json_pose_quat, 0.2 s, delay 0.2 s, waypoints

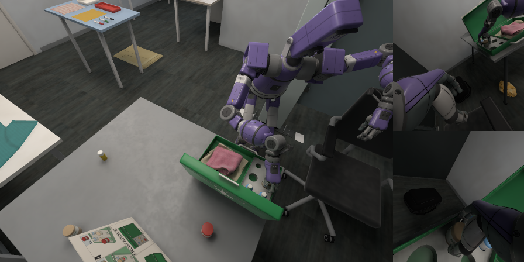R 643 -68 799, 0 0 -100, 100 10 0, 54, tips 15 12 125, 24 81 125, 7 81 126, -10 41 66. L 383 362 948, 0 0 -100, -94 34 0, 45, tips 15 -17 124, 24 -76 125, 7 -77 125, -10 -40 66. Base. Camera 1029 -385 1648, -61 -8 -79, -14 99 1
{"right": {"position": [0.643, -0.068, 0.799], "rotation": [0.000, -0.672, -0.741, 0.001], "gripper": 0.054, "thumb": [0.015, 0.012, 0.125], "index": [0.024, 0.081, 0.125], "middle": [0.007, 0.081, 0.126], "ring": [-0.010, 0.041, 0.066]}, "left": {"position": [0.383, 0.362, 0.948], "rotation": [0.001, 0.573, -0.819, 0.000], "gripper": 0.045, "thumb": [0.015, -0.017, 0.124], "index": [0.024, -0.076, 0.125], "middle": [0.007, -0.077, 0.125], "ring": [-0.010, -0.040, 0.066]}, "base": [0.000, 0.000, 0.000]}

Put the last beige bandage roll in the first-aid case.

{"right": {"position": [0.644, -0.068, 0.842], "gripper": 0.053}, "left": {"rotation": [0.002, 0.568, -0.823, 0.000], "thumb": [0.015, -0.016, 0.124], "middle": [0.007, -0.078, 0.125]}}
